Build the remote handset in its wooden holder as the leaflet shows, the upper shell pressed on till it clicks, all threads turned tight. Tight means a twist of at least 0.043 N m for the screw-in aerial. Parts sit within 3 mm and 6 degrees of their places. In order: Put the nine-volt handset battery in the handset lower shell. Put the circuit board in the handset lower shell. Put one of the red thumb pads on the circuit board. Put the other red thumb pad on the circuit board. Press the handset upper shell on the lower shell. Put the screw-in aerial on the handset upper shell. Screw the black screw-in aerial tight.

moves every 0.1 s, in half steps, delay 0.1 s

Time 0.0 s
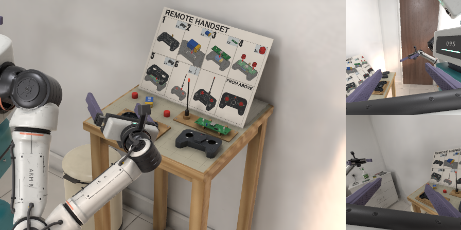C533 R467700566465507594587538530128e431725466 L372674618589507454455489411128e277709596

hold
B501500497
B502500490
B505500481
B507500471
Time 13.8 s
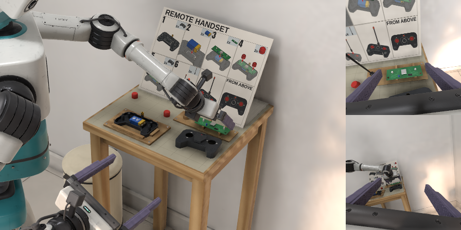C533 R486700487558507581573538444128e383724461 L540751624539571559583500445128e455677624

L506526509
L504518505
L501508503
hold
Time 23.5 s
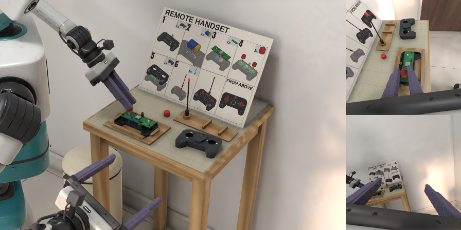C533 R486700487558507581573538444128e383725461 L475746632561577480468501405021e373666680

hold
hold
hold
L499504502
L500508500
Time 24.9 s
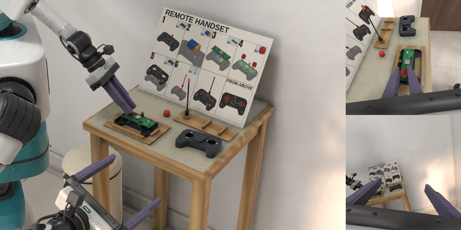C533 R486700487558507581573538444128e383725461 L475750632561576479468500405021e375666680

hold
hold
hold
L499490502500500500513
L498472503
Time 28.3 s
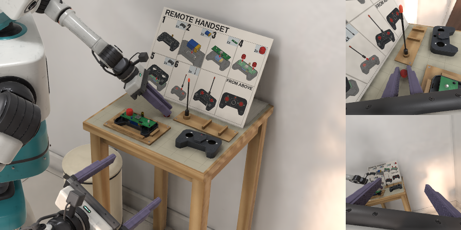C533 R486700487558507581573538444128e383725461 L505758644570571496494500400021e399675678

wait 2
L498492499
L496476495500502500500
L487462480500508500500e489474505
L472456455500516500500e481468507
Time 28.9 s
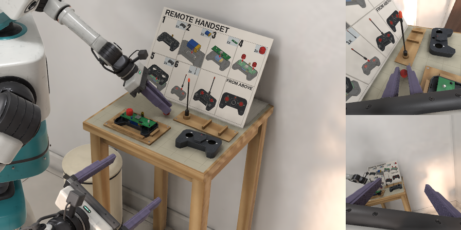C533 R486700487558507581573538444128e383725461 L505754643570571495493500400021e398673678

L461456436500522500500e477472506
L453460426500524500500e478478505
L453472426500522500500
L459488435500520500500
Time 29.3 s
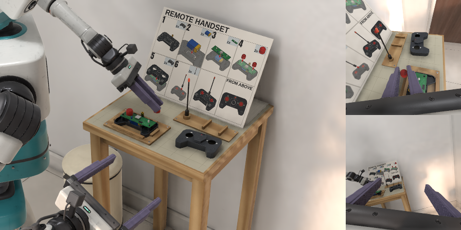C533 R486701487558507581573538444128e383725461 L496745629569571484477500403021e393667679

L473502454500514500500
L488516478499508502500
L497518493
L500512500
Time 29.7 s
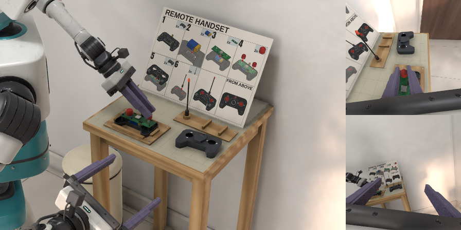C533 R486700487558507581573538444128e383725461 L491746621567571478469500405021e392668679

hold
hold
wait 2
L502504501
L502508501
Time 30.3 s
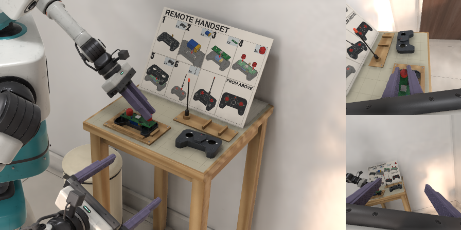C533 R486700487558507581573538444128e383725461 L491747621567571478469500405021e392669679

L500512500
L500512500
L500512500
L500508500
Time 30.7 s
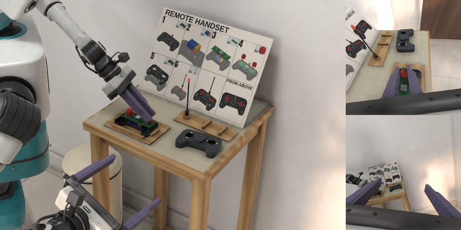C533 R486700487558507581573538444128e383725461 L491750621567571478469500405021e393670679

hold
hold
L499504502500500500510
L499504502500500500508
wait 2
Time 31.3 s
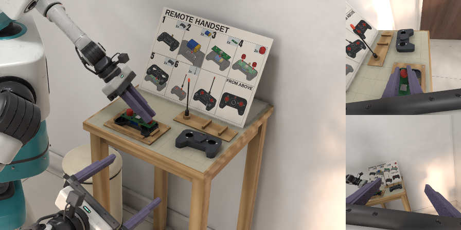C533 R486700487558507581573538444128e383725461 L491750621567571478468500405022e393671679

hold
hold
L498488499500500500540
L496472499500500500540
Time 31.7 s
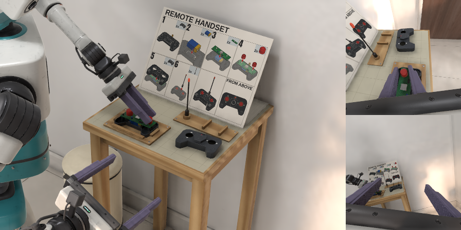C533 R486700487558507581573538444128e383725461 L491750621567571478469500405029e393671679

L513460494501502498540e510474499
L546462480500506500540
L576470468500508500532
L591484464500510500500
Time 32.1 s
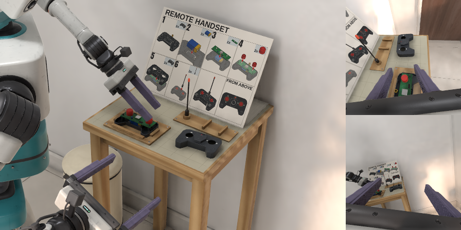C533 R486700487558507581573538444128e383724461 L495743619567571476467500406069e396666679

L595494462500510500500
Re500502500 L595500462500510500500e597482458
L587508466501508498500e587484454
L571518472501508498500e572498456
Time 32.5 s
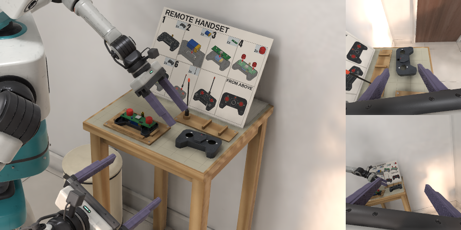C533 R486700487558507581573538444128e383725461 L515741611564571471460500409084e417662672

L549522480e547506469
L528524490
L512518496
hold
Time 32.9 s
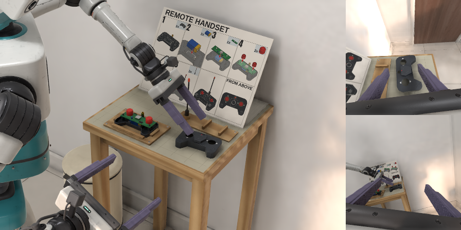C533 R486700487558507581573538444128e383725461 L527746606564571469456500410084e429662664

hold
L500500500500502500500
hold
hold
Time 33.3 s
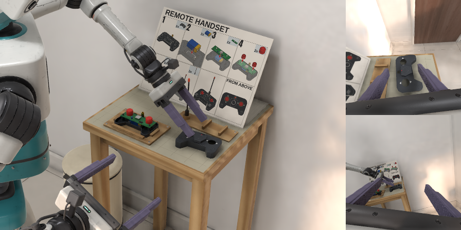C533 R486700487558507581573538444128e383725461 L527747606564571469456500410084e429663664

hold
L503512499
L507522497
L511532495
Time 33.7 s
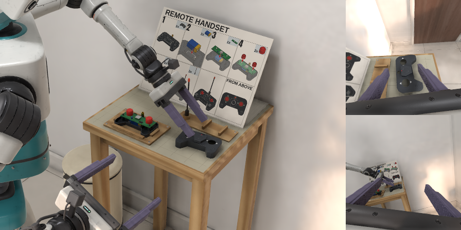C533 R486700487558507581573538444128e383725461 L528748606563571469455500410084e430664663

L513538494
L513534494
L511526495
L508520496
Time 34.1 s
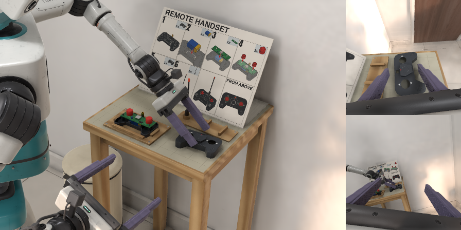C533 R486700487558507581573538444128e383725461 L530755605563571469455500410084e433669661

L506514499
L503508499
hold
hold
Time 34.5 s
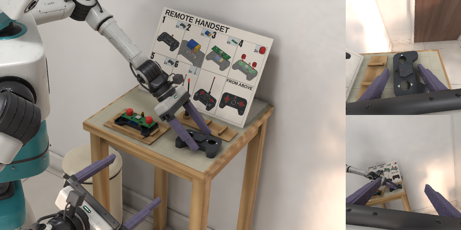C533 R486700487558507581573538444128e383725461 L531758604563571469455500410084e434672660

L500500500500498500460
L500500500500498500460
L500500500500500500460
hold
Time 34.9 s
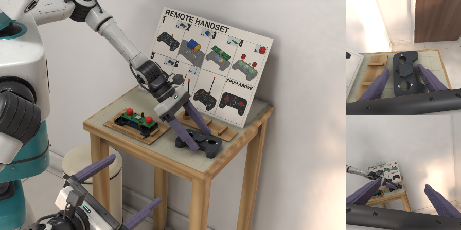C533 R486700487558507581573538444128e383725461 L531758604564571469456500410084e434672660

L500500500500500500460
L500500500500500500460
L500498500500500500490
L497486501500500500490e498482503
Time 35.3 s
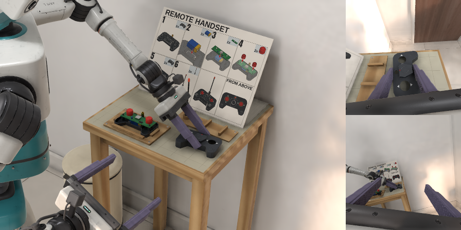C533 R486700487558507581573538444128e383725461 L531758604564571469456500410057e434672660

L491470503500500500490
L472460513500502500500
L449456524500504500500
L430458530500506500500
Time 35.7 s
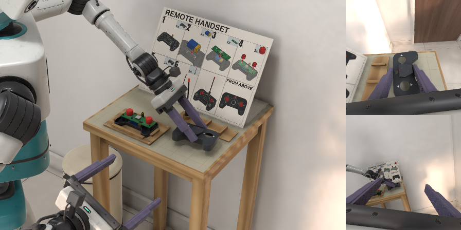C533 R486700487558507581573538444128e383725461 L527752606564571469455500411057e431668662

L420464534500508500500e431458543
L415470535497508501500e422464542
L415474535499506502500e407488544
L414478537499506502500e401502538
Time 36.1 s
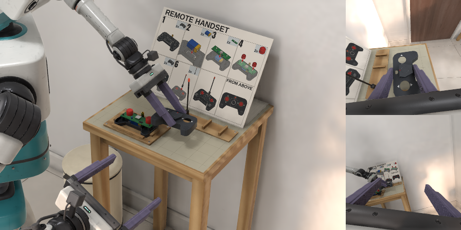C533 R486700487558507581573538444128e383725461 L510744614562570465451500413057e415660672

L412484536499508502500e393510532
L414486537500508500500
L418494534500506500500
L432508527500504500500
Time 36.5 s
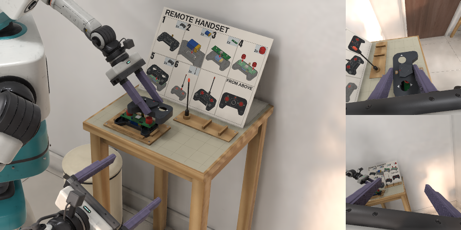C533 R486700487558507581573538444128e383725461 L491740622561570463447500415057e393662679

L451520520499504502500e446518503
L473526511e476516501
L491524503e497508501
L499514502e504504498
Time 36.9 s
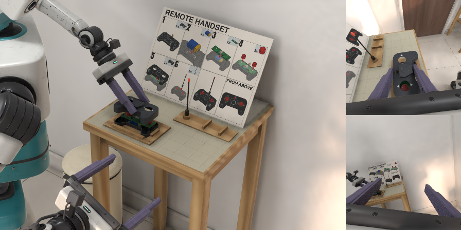C533 R486700487558507581573538444128e383725461 L482744626559570461445500416057e380665680

Le501502498
hold
L500500500
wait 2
L502502501501502498500
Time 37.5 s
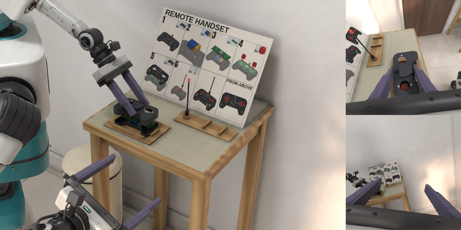C533 R486700487558507581573538444128e383725461 L482745626559570461446500416057e380665680

L503506499
L503514499
L500520500
L500524500
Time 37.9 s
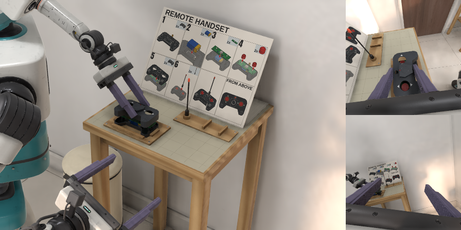C533 R486700487558507581573538444128e383725461 L483747626560570461445500417057e381665680

L499524502
L499520502
L500516500
L500514500e501514498
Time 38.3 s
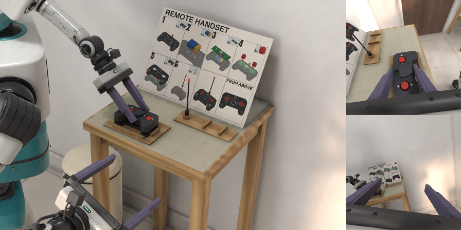C533 R486700487558507581573538444128e383725461 L482752626560570461445500417057e383667680

L500514500
L500518500
L500524500
L500528500502500501500
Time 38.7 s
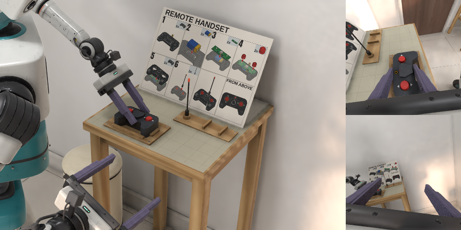C533 R486700487558507581573538444128e383725461 L483753626560570461445500417057e384668680

L500530500
hold
hold
L500522500
L500516500
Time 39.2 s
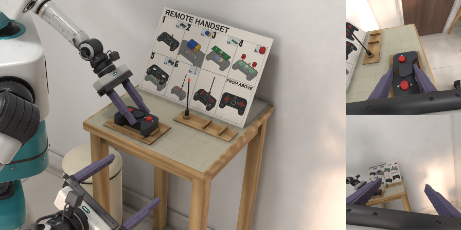C533 R485700487558507581573538444128e383725461 L483753626561569461445501417057e383669680

L500510500
L500506500
hold
hold
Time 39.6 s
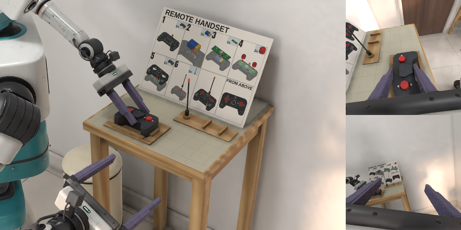C533 R486700487558507581573538444128e383725461 L483753626561569461445501417057e383669680

L500500500500500500500
hold
hold
hold
L500500500500500500515
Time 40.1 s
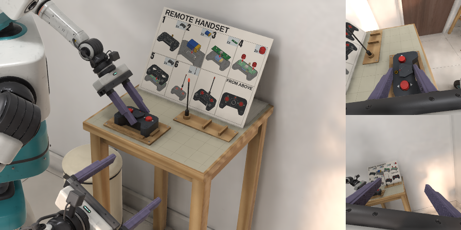C533 R486700487558507581573538444128e383725461 L483753626561569461445501417057e383669680

hold
hold
hold
L499494502
L495480504502500501500
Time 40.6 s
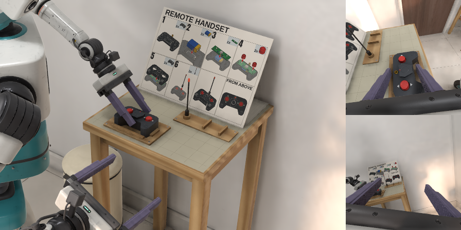C533 R486700487558507581573538444128e383725461 L483753626561569461445501417072e383669680

L497464505502496504500
L506458509507486512500
L520464513511472519500
L538482515513460528500
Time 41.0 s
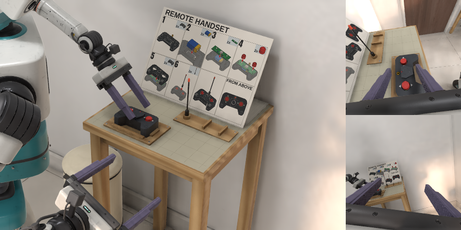C533 R486700487558507581573538444128e383725461 L482747627560572465449501414072e380667680

L551498514512452532500
L555508515510450535500e625480477
L552512515507450536468e625478467
L551512514505452537500e621484455
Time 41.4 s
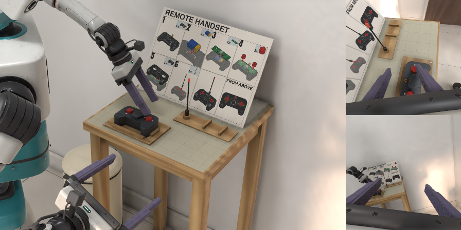C533 R486700487558507581573538444128e383725461 L492745630548587490479501402072e401664678

L548512510500452536500e612488447
L548510510497452537500
L549510513494452534500
L547510512491454532500
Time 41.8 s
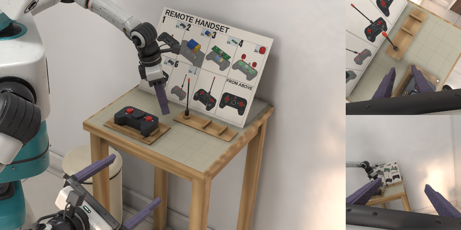C533 R486700487558507581573538444128e383725461 L503748633522597504516501401040e425661667

L546508514491460528500
L550502519493474517500
L548502525497488508500
L540500524
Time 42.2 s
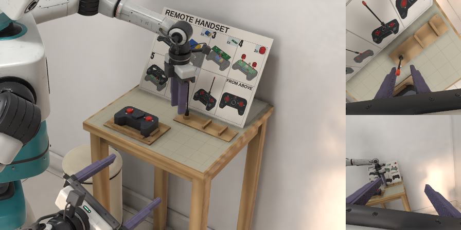C533 R486700487558507581573538444128e383725461 L513749636500600501543500410040e442665652

L530500517
hold
L505500503
hold
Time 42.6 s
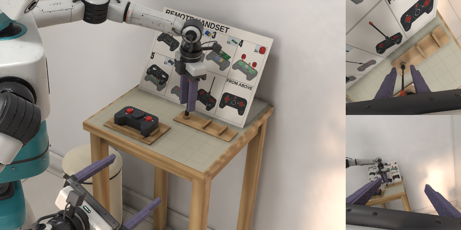C533 R486700487558507581573538444128e383725461 L520749639499600500544500410040e446667646

hold
L499514502
L499526502
L499528502498500499500
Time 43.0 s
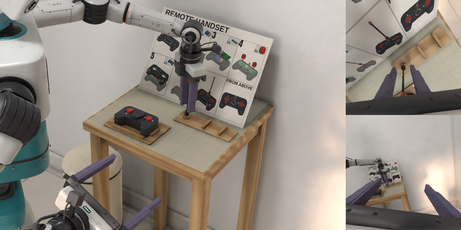C533 R486700487558507581573538444128e383725461 L519751639500600501544501410040e446668646

L499520502
L499512502
hold
hold
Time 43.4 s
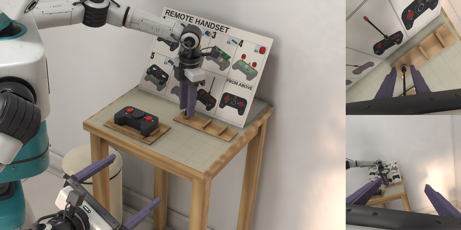C533 R486700487558507581573538444128e383725461 L519755639500600500544500410040e446670646

hold
L501498498
L501498498502500501460
L499498497
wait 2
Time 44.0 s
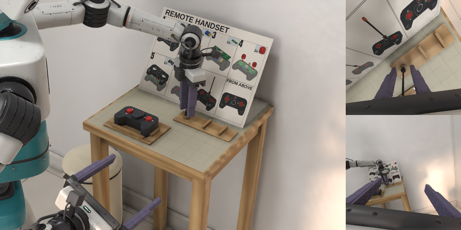C533 R486700487558507581573538444128e383725461 L519754639500600500544500410040e446670645

hold
hold
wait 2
L500498500
L500482500
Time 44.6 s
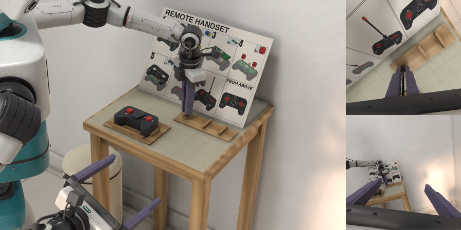C533 R486700487558507581573538444128e383725461 L519754639500600501544501410012e446670645

L496466499
L471452493
L442448486
L418454482
